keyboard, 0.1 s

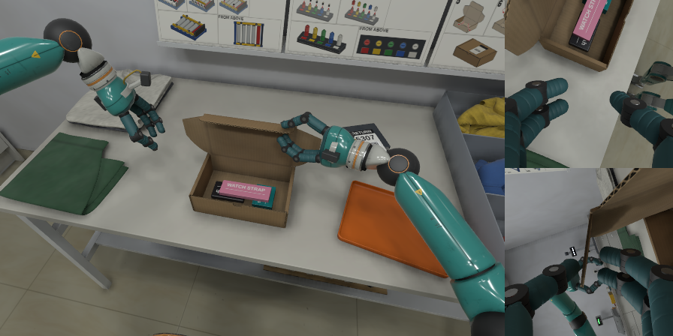R 74 436 480, -83 12 54, -4 96 -27, 18, tips 0 -18 145, 12 18 147, -12 16 146. L -227 449 483, 42 90 -8, 11 -14 -98, 40, tips 0 29 146, 12 -28 147, -12 -28 147. Base. Camera 1477, 0 76 65, 100 1 0

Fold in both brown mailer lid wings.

R> d10 r2 s5 k1 z13 thumb 0 -3 0 index 0 3 0 middle 0 3 0
